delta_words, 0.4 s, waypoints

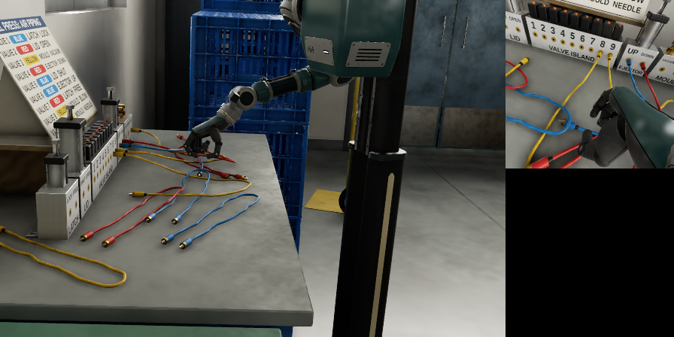R -123 455 1617, -2 90 -43, -100 0 4, 12, tips 17 28 107, 17 66 108, 6 43 74, -10 41 66, -22 39 59. Base. Camera 492, 1 28 96, 100 -5 0

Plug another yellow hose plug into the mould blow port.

R right 1 down 13 near 15 tipright 1 open 1t500500500i500500500m500500499r500500500l501500499
